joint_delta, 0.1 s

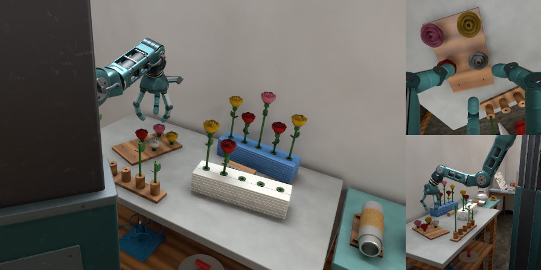R joints 49 18 87 16 -69 155, 407 -329 146, -1 1 -100, -91 42 1, 62, tips 0 -39 152, 34 20 152, -34 19 152. Torso joints 784. Base. Camera -537 -71 583, 80 -38 -46, -39 -92 8

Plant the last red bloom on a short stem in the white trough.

R438519415464585551500t500500500i500500500m500500500
